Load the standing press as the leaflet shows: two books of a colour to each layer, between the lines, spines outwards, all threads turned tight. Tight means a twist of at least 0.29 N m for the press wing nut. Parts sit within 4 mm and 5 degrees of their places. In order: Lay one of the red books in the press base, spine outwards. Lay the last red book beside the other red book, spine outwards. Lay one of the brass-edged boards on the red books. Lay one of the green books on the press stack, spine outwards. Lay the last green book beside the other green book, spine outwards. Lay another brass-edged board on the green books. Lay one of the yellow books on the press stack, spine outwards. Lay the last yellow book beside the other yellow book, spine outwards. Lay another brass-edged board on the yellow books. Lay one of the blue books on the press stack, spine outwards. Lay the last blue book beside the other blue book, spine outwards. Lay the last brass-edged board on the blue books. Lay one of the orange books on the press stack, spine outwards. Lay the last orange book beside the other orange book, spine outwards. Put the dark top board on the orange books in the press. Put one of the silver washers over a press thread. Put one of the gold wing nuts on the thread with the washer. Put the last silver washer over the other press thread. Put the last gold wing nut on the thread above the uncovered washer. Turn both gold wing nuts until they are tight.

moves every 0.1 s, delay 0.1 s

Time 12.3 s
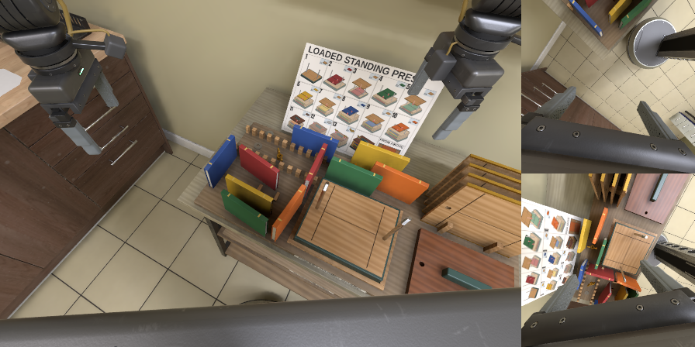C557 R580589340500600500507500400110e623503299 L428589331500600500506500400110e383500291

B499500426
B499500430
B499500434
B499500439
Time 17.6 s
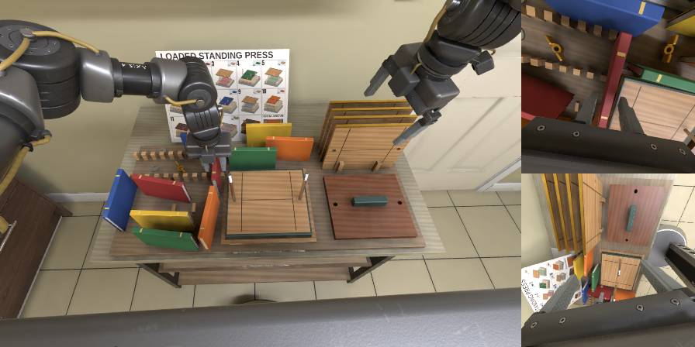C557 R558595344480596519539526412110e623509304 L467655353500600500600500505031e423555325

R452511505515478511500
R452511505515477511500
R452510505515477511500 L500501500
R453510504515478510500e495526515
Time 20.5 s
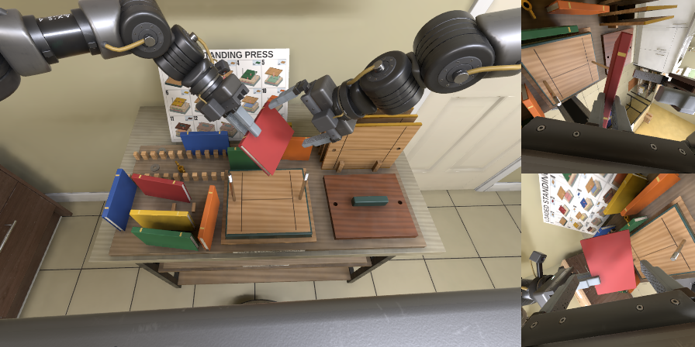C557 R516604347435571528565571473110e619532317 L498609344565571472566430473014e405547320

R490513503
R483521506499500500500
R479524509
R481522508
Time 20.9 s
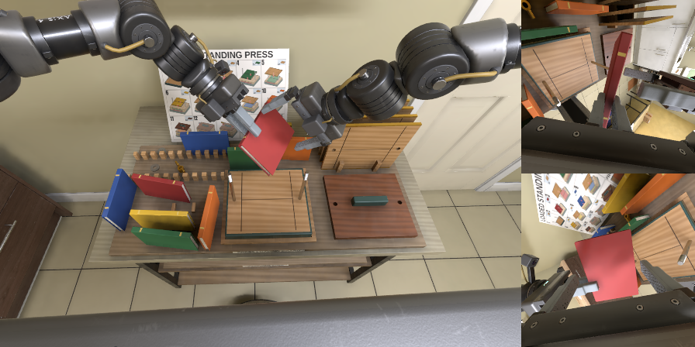C557 R511610349435571527565571472110e615535320 L498609344565571472565429472014e405547320

R487515505500501500484
R493507502
hold
R499501500
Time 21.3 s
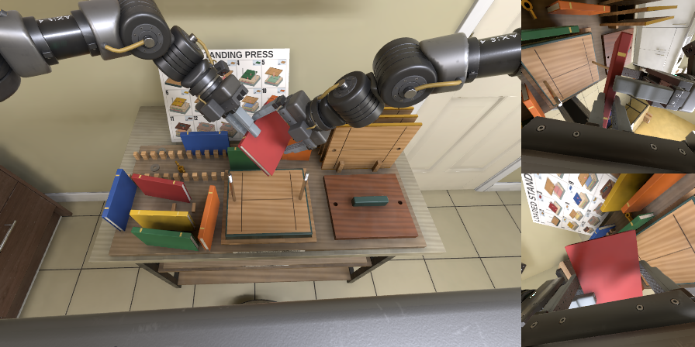C557 R506615351435571527565571471105e609541324 L497609344565571472565430473014e405547320

R499501501500500500500
R499501501
hold
hold
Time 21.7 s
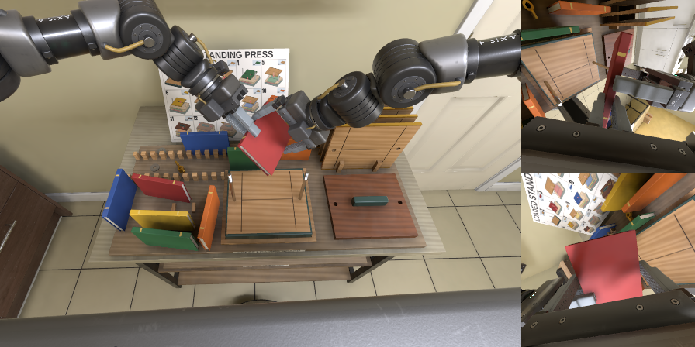C557 R506615351434571527565571472105e609541324 L497609344565571472566430473014e405547320

L502497498500500499520
L501497499
hold
hold
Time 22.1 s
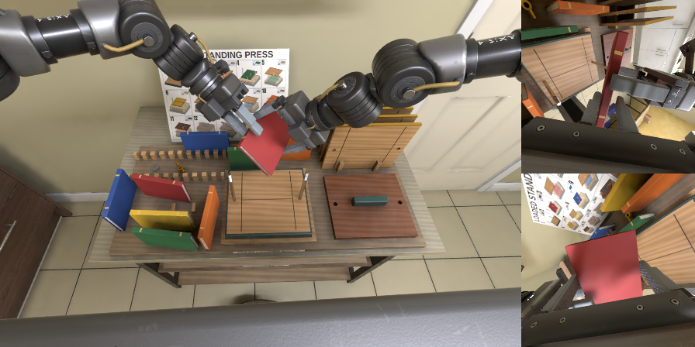C557 R506616351435571527565571471105e608541324 L497608344565571473565429473034e404547320

hold
hold
R501500499 L498497500
R502501499 L494495501501501500500e497492498
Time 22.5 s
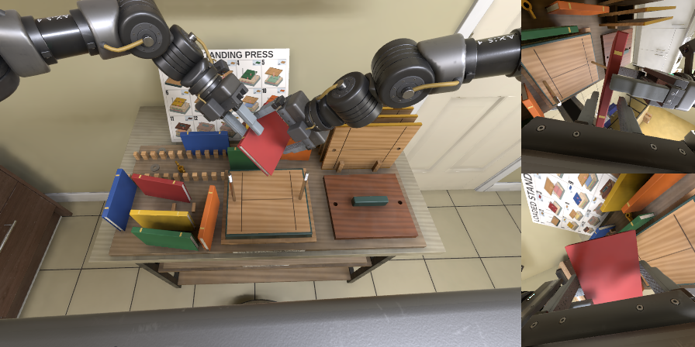C557 R506616351435571527565571471105e608541324 L497609344565571472565429473034e405547320

R503503499499502499500e500498500 L487495502503503500500
R505506499498505498500e497495501 L479497503505505500500
R505509501496510496500 L470503501509510499500
R505513502493515494500 L462510500513515499504
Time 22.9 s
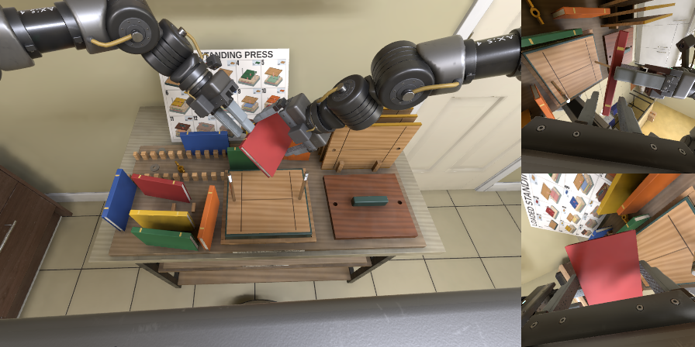C557 R508618351439574529565568465105e607540325 L489607345563572473563431463034e400543318

R503515503490520491500 L457518497516519499500
R502518503489523489500 L455525496518521499500
R499521501488525489500 L454528495520523499500e480493489
R497525498487525489500 L453529495520523499500e481492489
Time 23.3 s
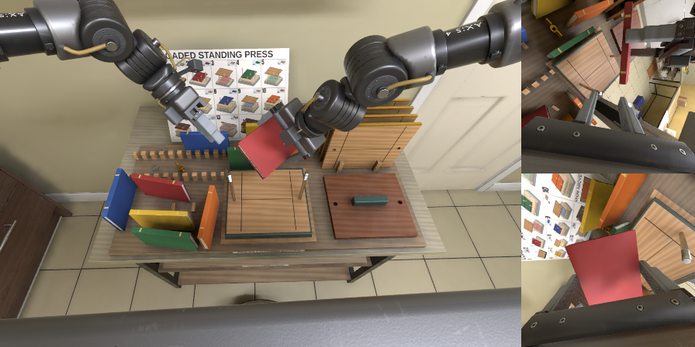C557 R509626352459585533557552436105e592536330 L471616343557578474546444431038e392540314

R495531494487525489500 L453529496520523500500e481495489
R494535491486524489500 L455528496520522500500e480499488
R495540489485524490500 L455529495521523499500e479501486
R497538491484524491500 L455528496520523499500
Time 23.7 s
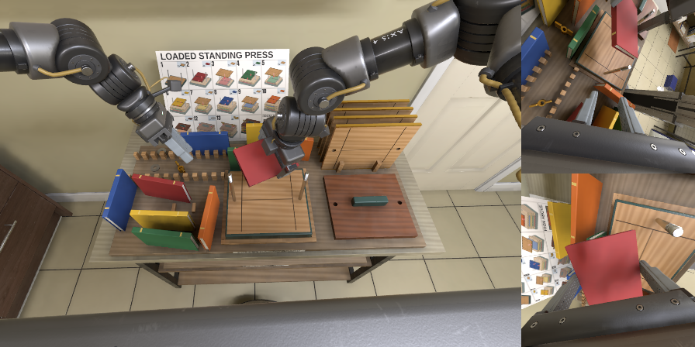C557 R507641349484596524536529411105e569540334 L452629341550584481519468407038e383540308

R501538493484522492500 L456528496519522499500e477510484
R503535495485520494500 L460526497519521499500e475516482
R505530498487517495500 L466524497516517500500e479515484
R505522500490512497500 L474519498512513500500e484515487
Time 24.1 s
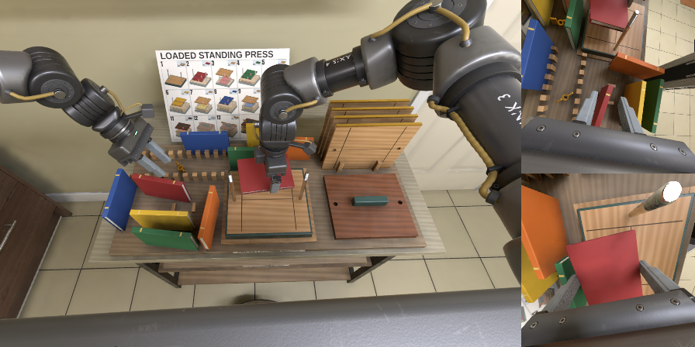C557 R508655347498600506511506401105e559552334 L436639340547588489490493401038e374544302

R504515501494507499500 L484514498507508500500
R502509501 L492509498504505500500
R501503501499501500500 L498503500
hold
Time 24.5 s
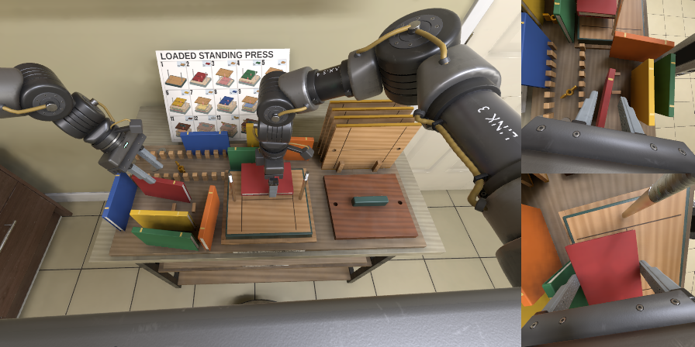C557 R509660347500600500504500400105e558556334 L431644339546588491482500402038e371548299

hold
hold
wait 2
R500499499
hold
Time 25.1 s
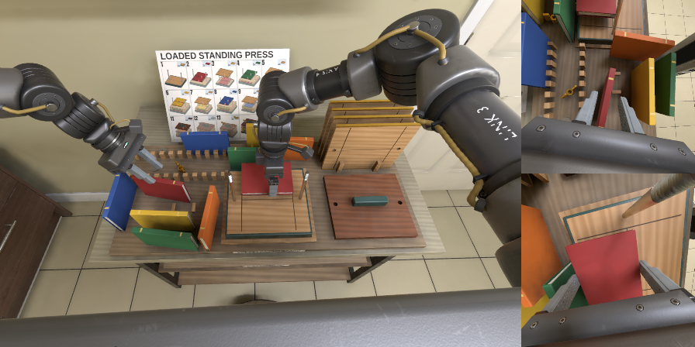C557 R509660347500600500504500400105e557556334 L431644340546588491482500402038e371548299

hold
R500499500
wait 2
R500508502501500500500 L500505500
R500516505 L501510499
R500519504 L501519499
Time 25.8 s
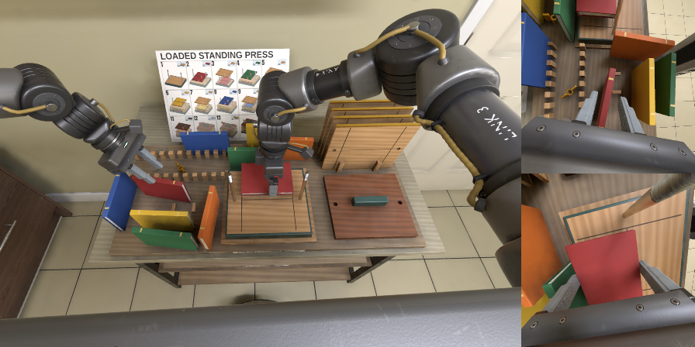C557 R509662348500600500504500400105e557558334 L431645340546588491482500402038e371549300

R500515502500500500510 L501523499
R500509499 L500521499
R500504498 L500514500501500500469
L500508500
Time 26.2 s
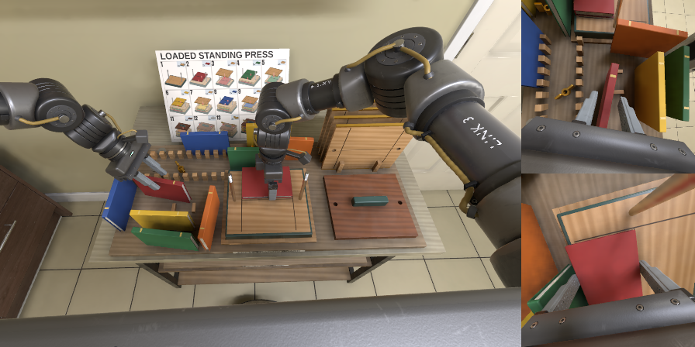C557 R509667348500600500504500400110e556562333 L431653339546588491482500402038e373554301

R500499499
R500495500
R500491500 L500500500
R500489500
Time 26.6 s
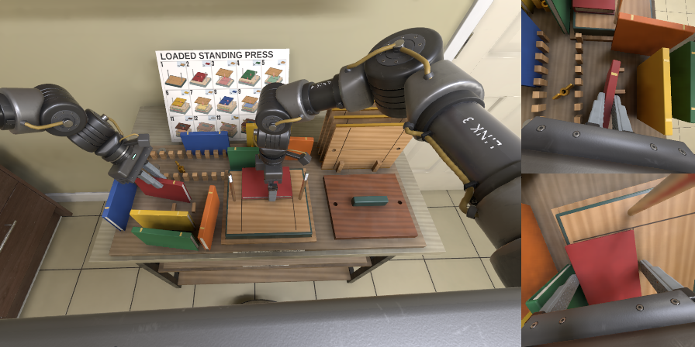C557 R509666348500600500504500400110e556561333 L431655339546588492482500402014e373555301

R500487499e501486501
R500479499e501481502
R501469500 L500499500
R503459502 L500496500
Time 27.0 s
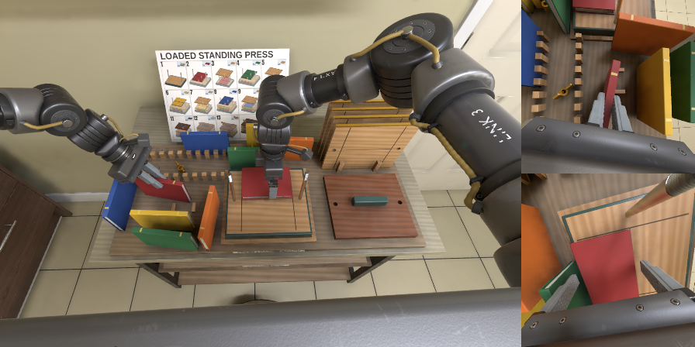C557 R509659348500600501504501400110e557553334 L431655339546588492482500402014e373555301

R507453503500500501500 L500491500
R514451507499500504500 L501482500
R522453511499500507460 L501474499
R533459515499501510460e555473494 L501465499e495477494
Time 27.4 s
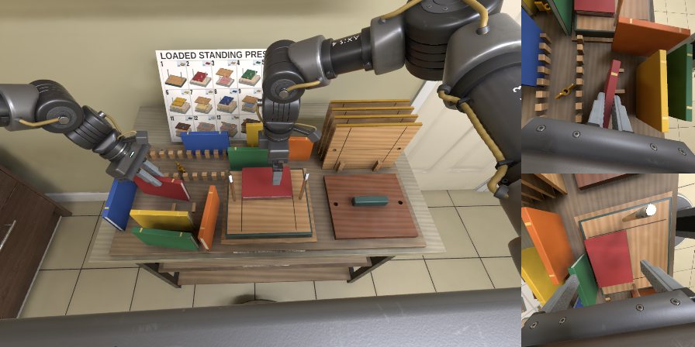C557 R513640350497600500504500400110e569540334 L432650339546588492482500402014e372551300

R541462518499501512460 L501459500e494472494
R548467520499500513460 L501456500e495472493
R551471519499500513460 L502457499e494475492
R554475517500500513460 L504461495502500498500e490481487
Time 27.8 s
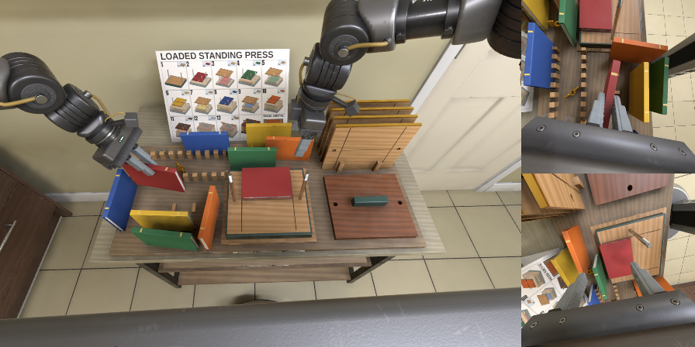C557 R529626358480598499503500400063e595533328 L431634339546588492482501402014e369541297

R556480515501500512463 L508468490505500496500e485488482
R558486513501500511500 L515480482510501492500e479500475
R558489513501500511500 L521491475514502489500
R558496511500500509500 L527501467518502485500
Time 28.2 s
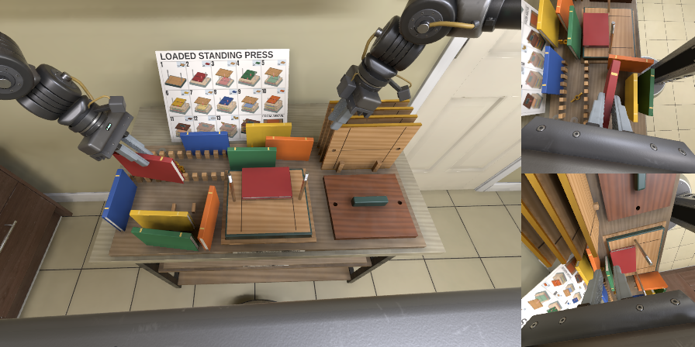C557 R549618364465594500503501400019e613533320 L435623336551586498482509402014e364538290

R555500510499500508500 L532507461521502482500
R545505507499499506500 L534510458522503481500
R535506505 L534509458522503481500
R521507503499500501500 L535507459522502481500
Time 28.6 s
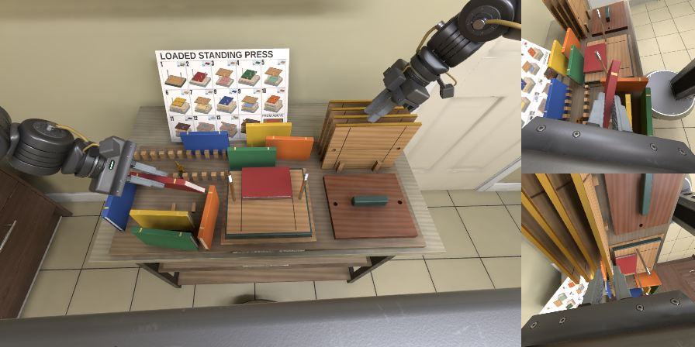C557 R573618368454589499504501400019e627537312 L449625319571568521484544411014e351555272

R511505502 L535505460523501481500e494545475
L536500462523500481500e501548483
R501501500500500500500 L537496466523498482500e509555490
R500500500 L540492470524495484500
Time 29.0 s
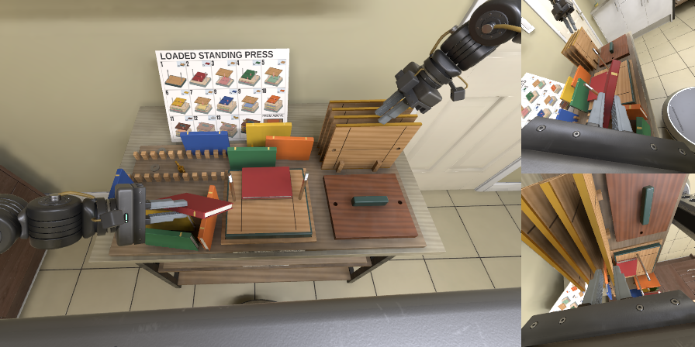C557 R578620369453588498504500400019e627538312 L465626304585538537498572430014e351574265

L541491475524493486500
L542496482523491489500
L543505490523489493500
L544518499522486499500e561578490
